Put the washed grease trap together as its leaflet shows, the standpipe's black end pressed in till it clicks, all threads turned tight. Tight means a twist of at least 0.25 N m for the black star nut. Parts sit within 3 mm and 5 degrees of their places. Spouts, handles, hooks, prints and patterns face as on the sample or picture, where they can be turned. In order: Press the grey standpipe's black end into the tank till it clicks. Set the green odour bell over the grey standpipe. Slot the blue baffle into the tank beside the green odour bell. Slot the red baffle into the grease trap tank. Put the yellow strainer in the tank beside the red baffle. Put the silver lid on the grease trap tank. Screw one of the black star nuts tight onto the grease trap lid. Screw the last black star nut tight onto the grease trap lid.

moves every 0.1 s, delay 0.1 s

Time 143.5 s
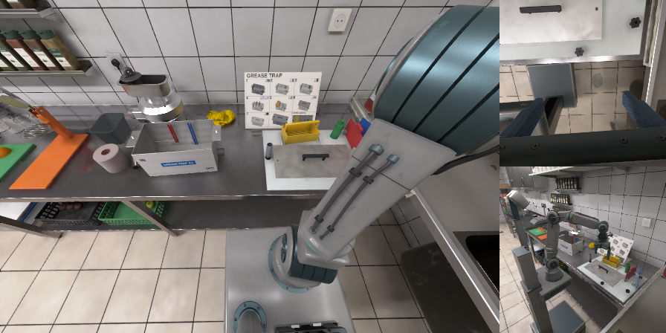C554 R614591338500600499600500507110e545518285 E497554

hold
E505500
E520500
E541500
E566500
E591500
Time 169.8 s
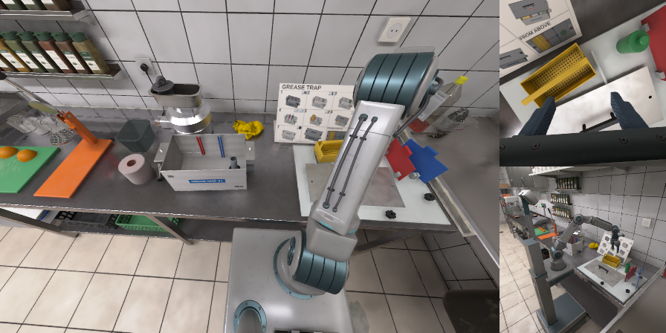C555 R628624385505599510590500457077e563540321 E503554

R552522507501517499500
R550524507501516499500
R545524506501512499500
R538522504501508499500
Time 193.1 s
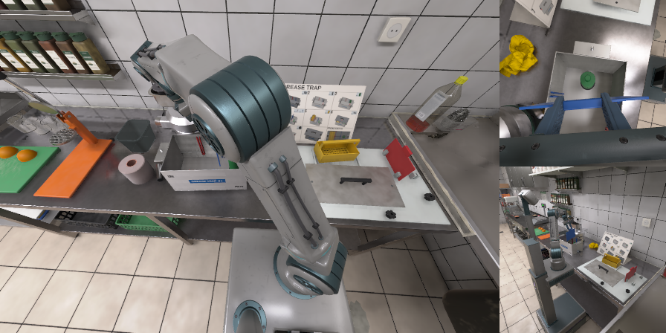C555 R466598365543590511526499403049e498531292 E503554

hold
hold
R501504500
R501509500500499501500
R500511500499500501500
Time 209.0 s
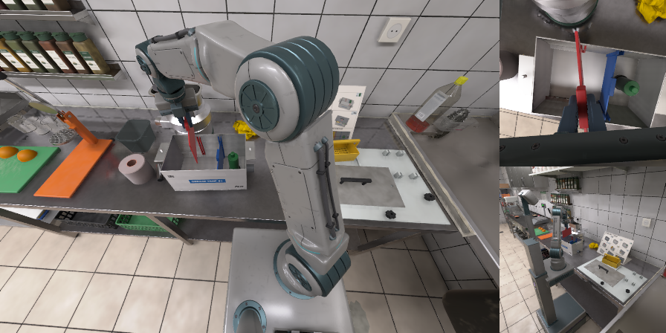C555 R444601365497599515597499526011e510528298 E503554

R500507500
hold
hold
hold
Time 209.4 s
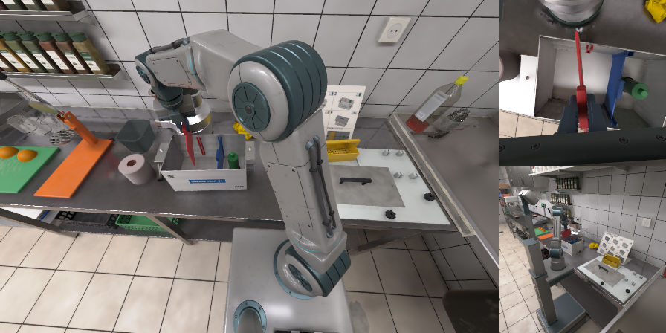C555 R442605365496599515596500527011e509529299 E503554

R501504499
R501509499
R501511500500501499500
R501510500500502499500
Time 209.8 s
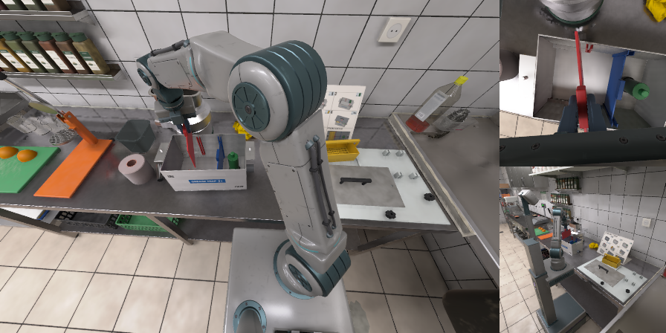C555 R442607365496599515596500527011e509529299 E503554

R500506500500505500500
R500502500500508500500
R500500500500510500500
R500500500500512500500
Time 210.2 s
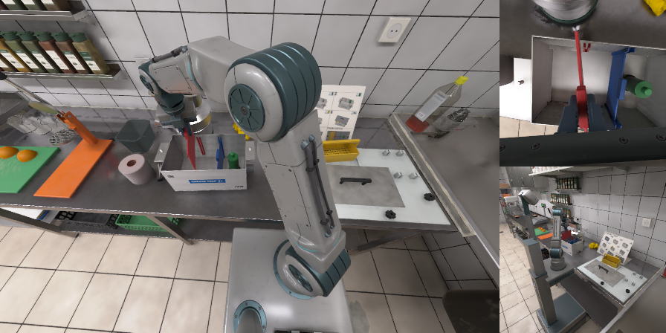C555 R442610365498599515598499520011e507529299 E503554

R501499500500511500500
R501500500500508500500
R500505499500504500500
R500510499500502500500
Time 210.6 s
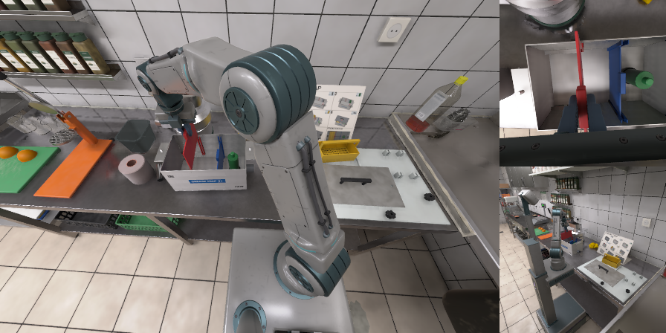C555 R442611365500599515600499505011e506530299 E503554

R500512500
R501510500
R501506500
hold
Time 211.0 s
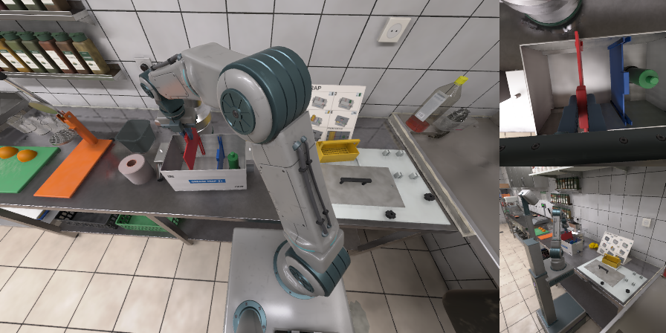C555 R442615365501599515600499503011e505530300 E503554

hold
hold
R500504500
R500511500
R500522500
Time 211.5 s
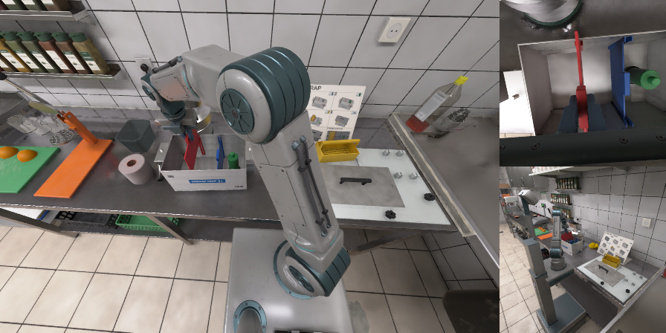C555 R442617365501599515600499503011e505531300 E503554

R500531500
R501537500
R501537500
R501530500
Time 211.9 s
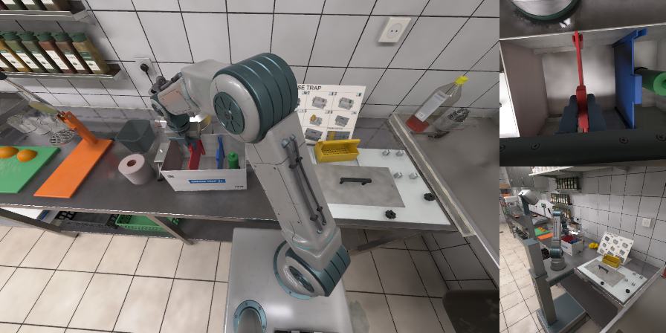C555 R442631365501599515600499503011e502533303 E503554

R500522500
R500514500
R500510499
R501505499
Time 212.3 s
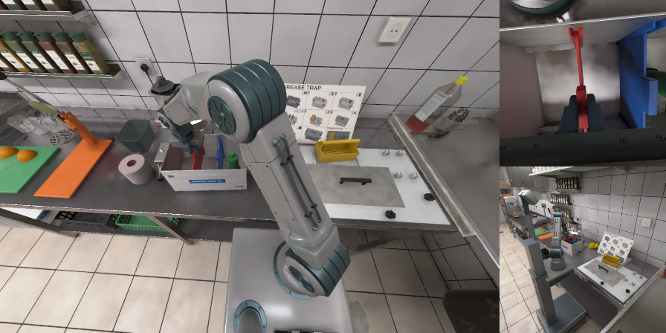C555 R442640365501599515600499503011e499536305 E503554

R501501500500500501515
hold
R500500500
hold
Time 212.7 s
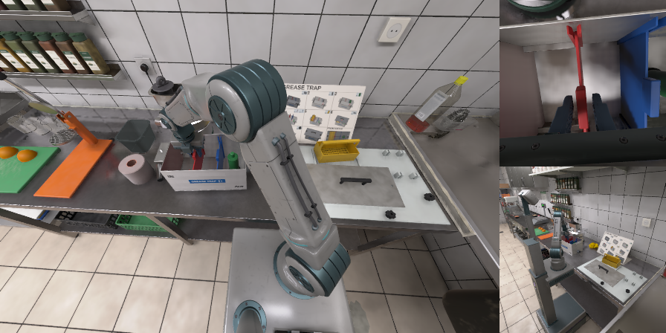C555 R442641365500599514600500503026e499537306 E503554

hold
hold
R500494500
R500487500
R502478500
